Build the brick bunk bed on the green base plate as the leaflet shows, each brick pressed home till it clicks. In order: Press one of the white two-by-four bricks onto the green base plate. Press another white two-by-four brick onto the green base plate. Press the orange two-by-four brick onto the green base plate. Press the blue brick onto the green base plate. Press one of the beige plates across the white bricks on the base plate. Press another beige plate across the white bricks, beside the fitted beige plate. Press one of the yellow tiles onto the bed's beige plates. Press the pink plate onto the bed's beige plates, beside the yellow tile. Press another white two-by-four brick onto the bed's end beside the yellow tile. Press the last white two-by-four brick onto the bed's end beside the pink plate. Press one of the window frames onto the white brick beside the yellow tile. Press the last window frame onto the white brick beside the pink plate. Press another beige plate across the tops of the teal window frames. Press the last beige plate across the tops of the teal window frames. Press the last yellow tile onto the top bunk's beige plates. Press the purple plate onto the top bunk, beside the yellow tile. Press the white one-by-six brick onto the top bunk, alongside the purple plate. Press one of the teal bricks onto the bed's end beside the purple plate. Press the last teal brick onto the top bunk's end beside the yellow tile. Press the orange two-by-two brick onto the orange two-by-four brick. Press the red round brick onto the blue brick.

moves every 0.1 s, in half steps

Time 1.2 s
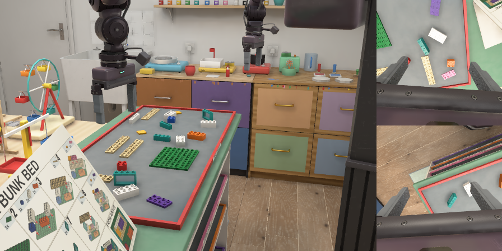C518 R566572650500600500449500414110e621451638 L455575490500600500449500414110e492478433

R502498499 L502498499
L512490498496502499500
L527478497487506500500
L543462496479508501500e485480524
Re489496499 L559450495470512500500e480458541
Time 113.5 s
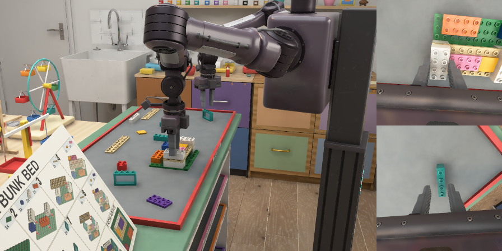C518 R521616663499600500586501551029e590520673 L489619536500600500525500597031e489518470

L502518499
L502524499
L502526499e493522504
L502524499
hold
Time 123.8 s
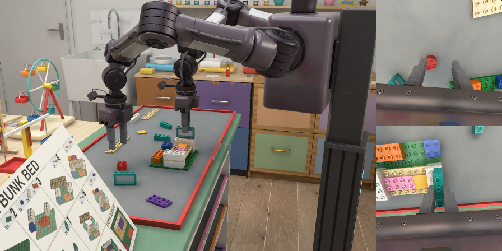C518 R498612570500600500525500597014e538515626 L445615541500600500550500586045e484517484

hold
hold
R504508501
R504504501500500500510
R504502499500500500509
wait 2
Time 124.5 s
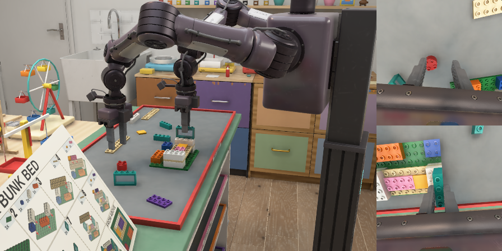C518 R498612570500600500525500597014e538515626 L444615541500600500550500586045e484517484

hold
hold
R503496501
R503484503
R503470501e506480498 L503498503500500500485
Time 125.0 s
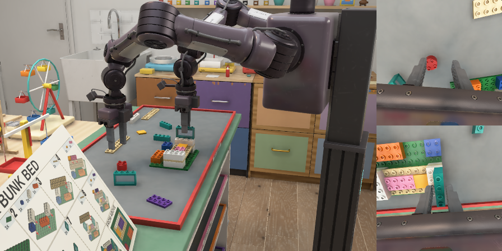C518 R498611569500600500525500597023e538515626 L444615541500600500550500586045e484517484

R503464501 L505498509
R503462503 L506498519
R505466509500504500500 L510498537
R506472517500510500521 L514498554
R511480532500516500500e517480520 L517498570
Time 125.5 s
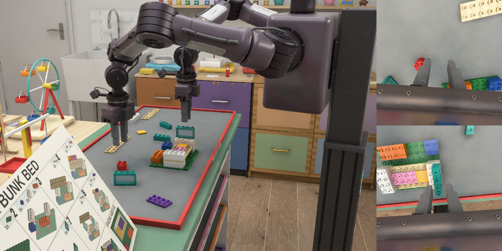C518 R498602571500600500529500596023e541509628 L446615549500600500550500586030e483517490

R516484547500522500500e525474530 L518500578
R520488559500530500500e529484543 L520498584
R523492568500534500500e531498553 L519498582
R523496573500536500500e533504554 L517498570
R522498571500536500500 L514498559
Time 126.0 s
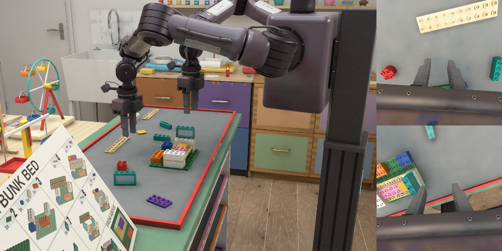C518 R503599588500600500555500584044e550506641 L450615571500600500550500586030e483519508

R521500569500536500500 L510500541
R522504571500536500500e539498542 L508498525
R524506570500536500500e541490535
R523504568500536500500e541496535 L503498501
R521506569500536500500
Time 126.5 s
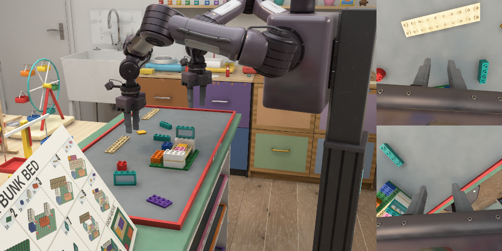C518 R509601608500600500580501559044e562505654 L451615577500600500550500586030e483519514

R520508571500536500500
R523510573502536499500
R522510571502536499500
R521512569500538500500
R521512569500536500500
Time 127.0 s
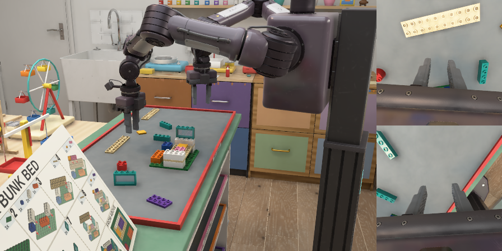C518 R514604628499600500596501527044e574510664 L451615577500600500550500586030e483520514

R521512569500536500500e536510519
R521512569500536500500
R519510569502536499500
R522512571502536499500
R521512569500536500500
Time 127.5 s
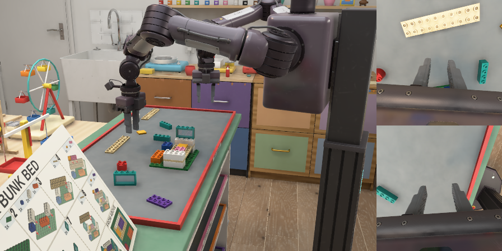C518 R519608648500600500600500492044e586514670 L451615577500600500550500586030e483520514

R521510569500536500500
R521510569502536499500
R521512569502536499500
R521510567500536500500
R521510567500536500500
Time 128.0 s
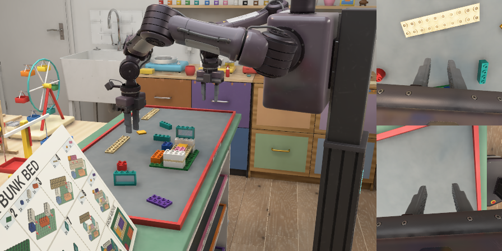C518 R524611668500600500591500458044e595519673 L451615577500600500550500586030e483520514

R519508569500536500500
R521508567502536499500
R519508557502532499500
R516506547503526501500
R509502533501518502500
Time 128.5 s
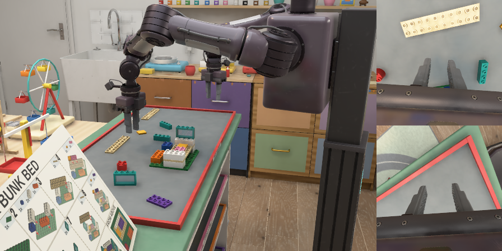C518 R529614686500600500573500432044e599522675 L451615577500600500550500586030e483520514

R506502519500510500500
R504500507502504499500
hold
hold
R501498497500500500500
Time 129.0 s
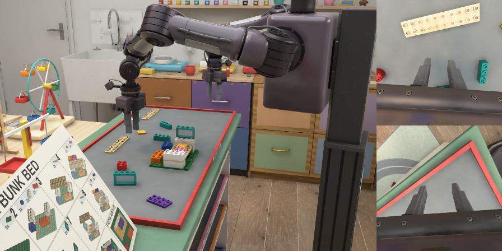C518 R530614689500600500570500428044e600523675 L451615577500600500550500586030e483520514

hold
L501498496
L500498494
hold
hold
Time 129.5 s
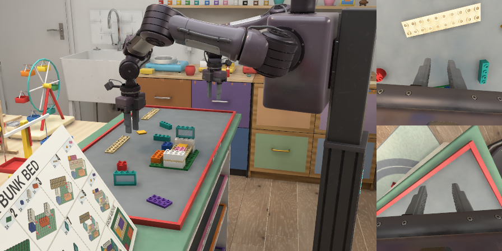C518 R530614689500600500570500428044e600523675 L451615577500600500550500586030e483520514

hold
B500500503
B500499513
B500497527
B501495541
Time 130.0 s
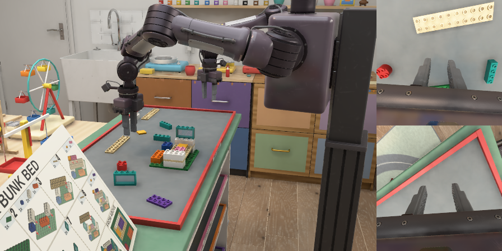C518 R522614686500600500574500433044e594523675 L450615569500600500545500589030e485520509

B501494552
B501494561
B501494568
B501493571
B501493570
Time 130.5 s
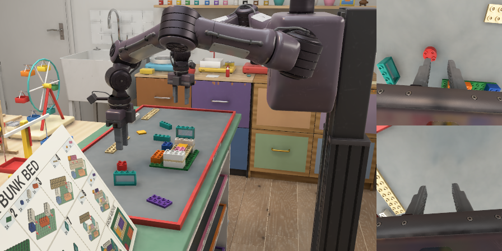C518 R489614666500600500588500453044e564523675 L449615535500600500522500598030e497520487

B501493568
B501494561
B501495553
B500496543
B500497530
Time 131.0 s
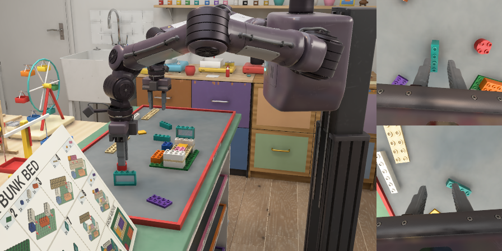C518 R467614644500600500596500472044e536523667 L454615508500600500501500600030e513520470

B500498516
hold
hold
hold
hold
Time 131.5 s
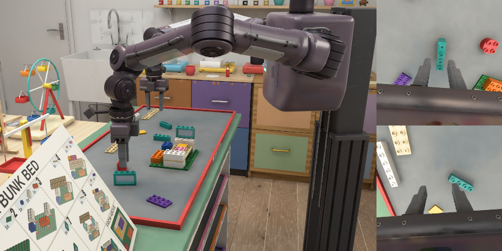C518 R466614642500600500597500474044e533523666 L455615506500600500499500600030e515520468

hold
L503514501
L501530504
L503538503
L502536499
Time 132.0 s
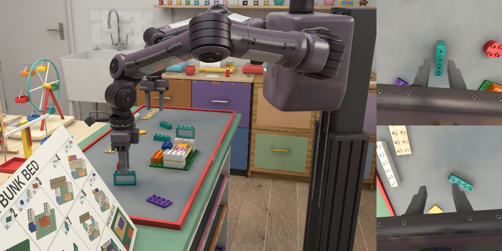C518 R466614642500600500597500474044e533523666 L455622507500600500499500600030e514523469

L504528499
L504516499
L503508497
hold
hold
L502498499500500500478
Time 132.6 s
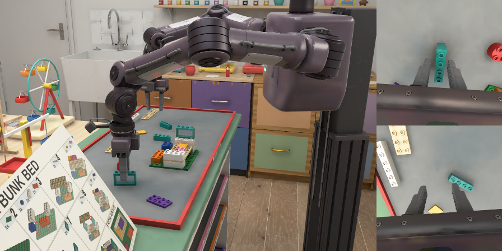C518 R466614642500600500597500474044e533523666 L455625507500600500499500600030e513525469

hold
hold
hold
hold
hold
R502498499500500500495 L504496499
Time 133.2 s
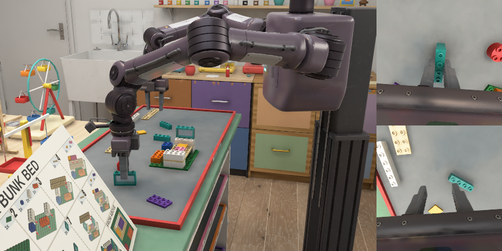C518 R466614642500600500597500474044e533523666 L455625507500600500499500600015e513525470

R501500508 L504486499
R498504520 L504474499
R496506537 L510464505500502500500
R493506553 L522458514500504500500
R488508570 L539458527500508500500
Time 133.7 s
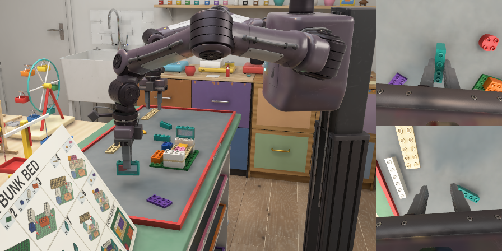C518 R464616653500600500597500474039e533524666 L458617509500600500502500600015e514521468

R485510581 L553458539500512500500
R486510583 L568462551500514500500
R486508583 L579466560502516499500
R486508572 L583472563502516499500e503478509
R488506559 L582478561499516498500
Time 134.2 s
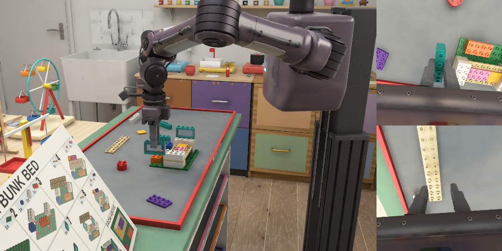C518 R459620675500600500597500474039e530527664 L478607526499600500516500599015e517514466

R495506540 L571488554499516498500
R498504524 L559498543501512497500
R499500511 L542504530502508499500
L527508518500506500500
L515510508
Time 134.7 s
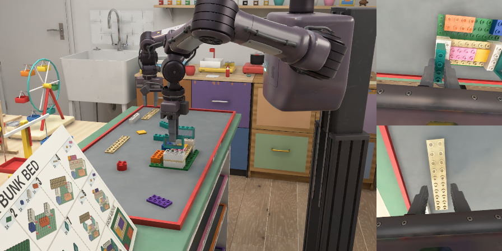C518 R458621680500600500597500474039e527528663 L489608535500600500525500597015e516513470

R503498497 L506510500
L502506499
hold
hold
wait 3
R504498494
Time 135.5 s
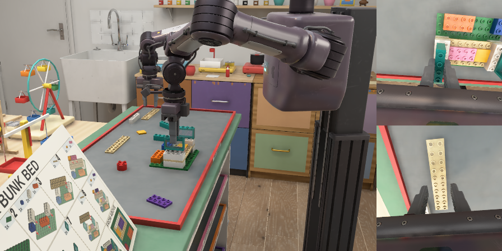C518 R458621680500600500597500474039e527528663 L490609536500600500525500597015e515514471

hold
R503496497
R503496497
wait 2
L501500496
L497502492
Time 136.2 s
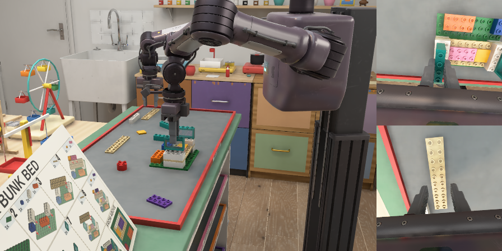C518 R458621679500600500597500474039e528528663 L489609535500600500525500597015e515514470

L497504492500498500500
L499506496
L501508497
L504510499
L504510499
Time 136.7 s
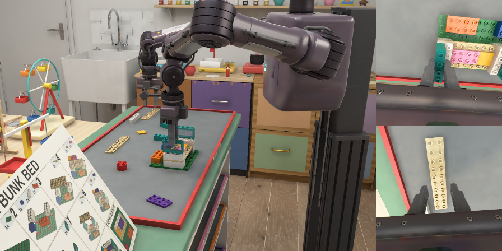C518 R458621679500600500597500474039e528528663 L489611535500600500525500597015e515515470

L503512497
L503516497
L501518497
hold
hold
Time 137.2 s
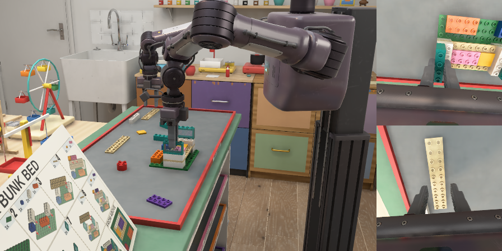C518 R458621679500600500597500474039e528528663 L489612535500600500525500597015e515516471

hold
R501512502 L503508497
R499524504 L503504497
R501528502 L503502497
R503526497
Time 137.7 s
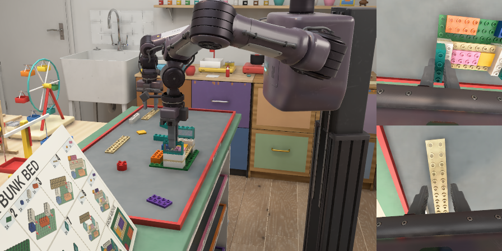C518 R458626680500600500597500474039e526530662 L489612535500600500525500597015e515516470

R503520497e492522496
R504512499e493522498
R504506499
hold
hold
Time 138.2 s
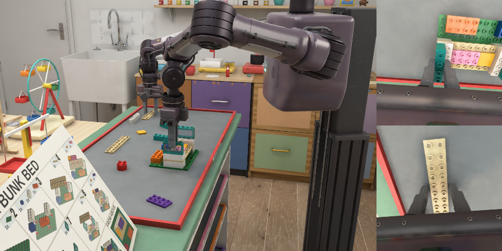C518 R458629680500600500597500474039e526534662 L489612535500600500525500597015e515516470

R502496499500500500475 L503502497502500499510
L503502497500500500509
R503498497 L503502497500500500500
hold
hold
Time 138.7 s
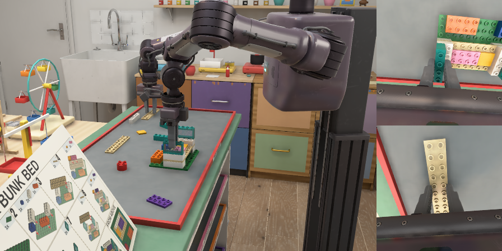C518 R458629680500600500597500474025e526534662 L489613534500600500525500597023e515516470

L502500499
R503496497 L502496499
R503486497 L502484499
R503472497 L502470499
R507462489 L504462499e507476502
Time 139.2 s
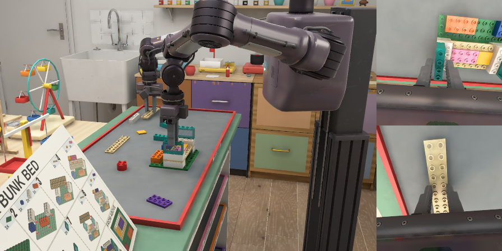C518 R458627680500600500597500474024e527532662 L489609535500600500525500597024e516515470

R511458475 L503462497e510466505
R515456457 L501468489500502500500e512464504
R517458437 L499476479500504500516e513474494
R521460419 L498486463500508500500
R524464408 L494494445500512500500
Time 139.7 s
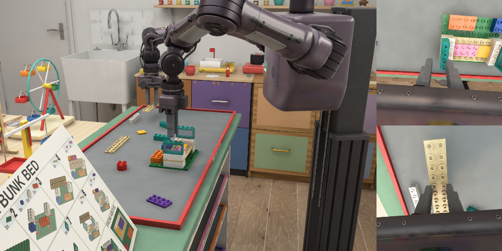C518 R461616666500600500597500474024e533527667 L488602530500600500528500596024e520507467

R524468401 L491504431500516500500
R526470402e499482496 L491512423500518500500
R526474402e492474490 L491520418500518500500
R526476402e487478487 L491528418500518500500
R526480402e481474481 L491536418500518500500
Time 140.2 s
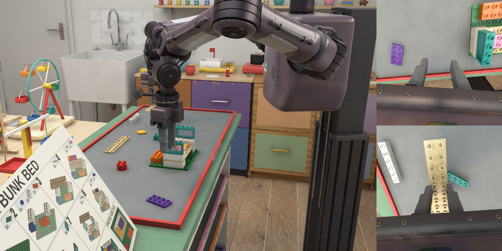C518 R468608639500600500597500474024e534523667 L485606509500600500544500590040e526509453

R524482403e478474478 L489540417500518500500
R524482403e472482474 L489542419501518502500
R524484403e470476468 L489542419501518502500e518538460
R524486403e466470463 L493540430500516500500e514542466
R524486403500498500500e463476460 L495538442498514501500e510540473
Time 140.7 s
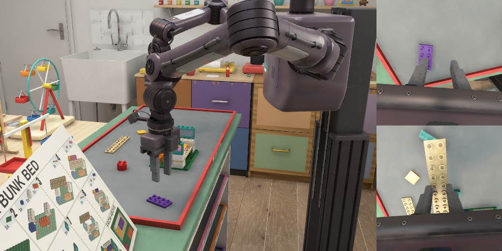C518 R474604613500600500597500474024e528515660 L482618488500600501558499581040e532516442

R526488402e462482456 L497532459498510501500e505530484
R527490404e463472447 L498524475500506500500
R525492405e463470441 L501512489
R525492405e462480439 L501502497
R525494405
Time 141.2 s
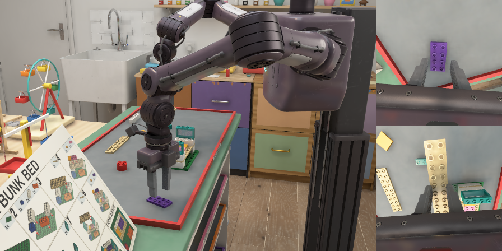C518 R481601585500600501597500475024e518508645 L482624481500600501563499578040e534521439

R523494406
R525498405
R524498408
R521500419e475498432
R518504435
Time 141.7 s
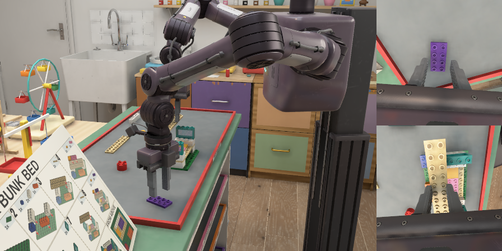C518 R487601560500600501597500475024e509508626 L482624481500600501563499578040e534521439

R514506455
R510508473
R504510488
R502510499
R501506504
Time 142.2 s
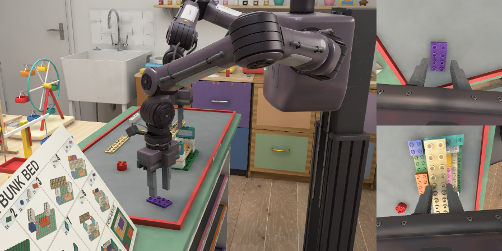C518 R489604552500600500597500475024e507509620 L482624481500600501563499578040e534521439

hold
R503498501
R503498501
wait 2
R501500504 L501498504
R500500506
L501498504
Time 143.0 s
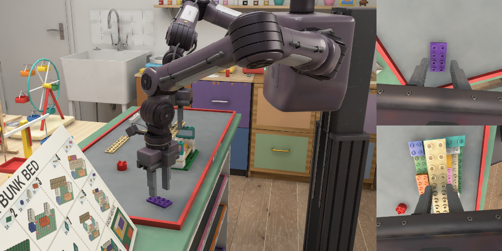C518 R489604553500600500597500475024e507510620 L481624481500600501563499578040e533521440

hold
hold
R503502503
R506506504
R504510505
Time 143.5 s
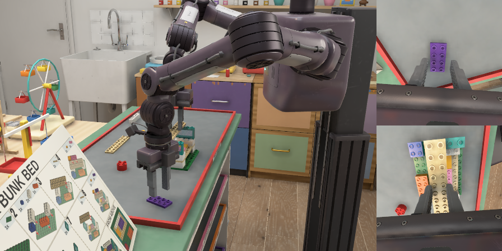C518 R489605553500600500597500475024e507510621 L481624482500600501563499578040e533521440

R501510504
R503510501
R503512503
R503516503
R503518503
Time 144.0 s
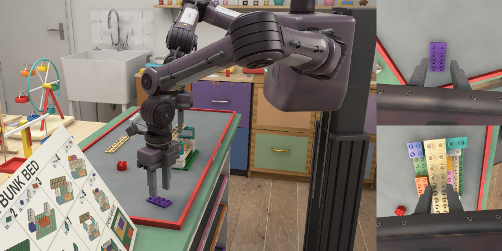C518 R489607553500600500597500475025e506511621 L482624482500600501563499578040e533521440

hold
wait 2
R503508503
R503502503500498500510
R503502503500498500509
R503502503500500500500
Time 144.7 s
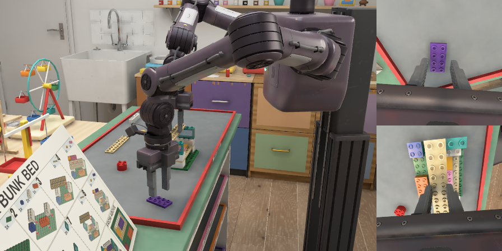C518 R489607553500600500597500475024e507511621 L481624482500600501563499578040e533521440

hold
hold
hold
R503496501
R503482501
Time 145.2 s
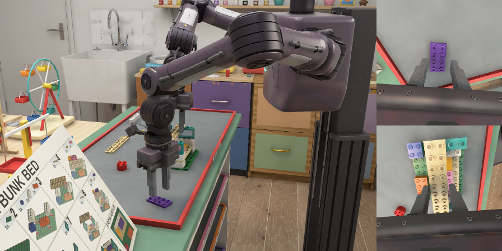C518 R489607553500600500597500475033e506512621 L481624482500600501563499578040e533521440

R501468502
R494468506e509478501
R484476514500500500506e507484502
R468486524
R450494532
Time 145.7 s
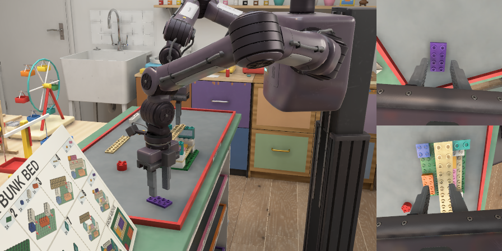C518 R485600556500600500597500475033e508508623 L482624481500600501563499578040e533521440

R434502541
R426510548
R422520552
R422526552e491516492
R422534550e489520485
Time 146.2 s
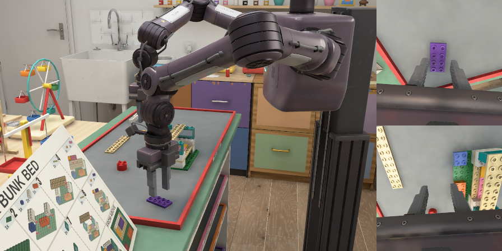C518 R464605569500600500597500475039e508511624 L481624482500600501563499578040e533521440

R421536548e486526477
R422540550
R424540549
R433538544
R446534535e483550470
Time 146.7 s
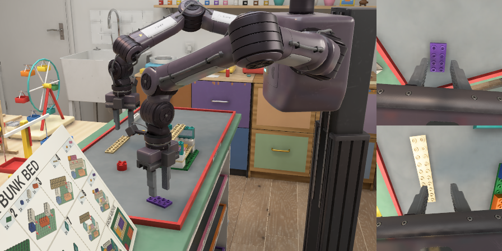C518 R442616581501600500597500475039e503520617 L481624482500600501563499578040e533521440

R464528525
R480522517
R492510507
hold
hold
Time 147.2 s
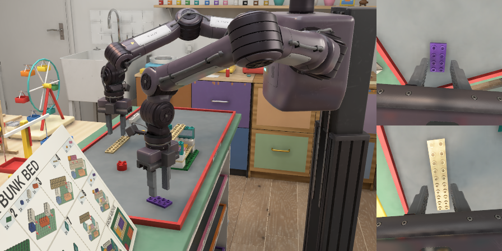C518 R436621585500600500597500475039e502526614 L481624482500600501563499578040e533521440

L503498501
hold
R504506501500498500500
R504520501500496500500e496524493
R505528503500496500500e496530493
R505530503e496532489
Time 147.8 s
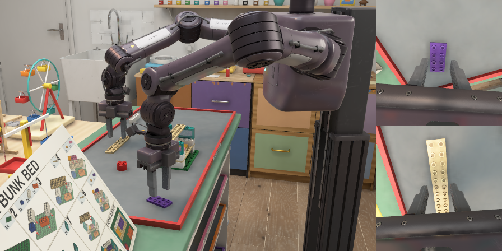C518 R436625585500600500597500477039e501529614 L482624482500600501563499578040e533521440

R504526501e494524489
R504518501
R504510501
hold
hold
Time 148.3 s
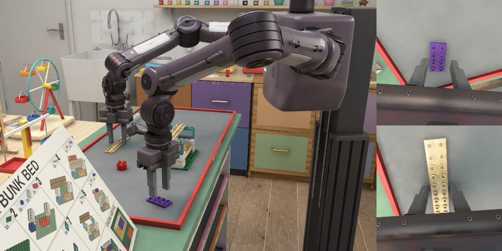C518 R436629585500600500597500477039e501532613 L482624482500600501563499578040e533521440

R503498503500500500475
hold
hold
hold
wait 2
R503496501
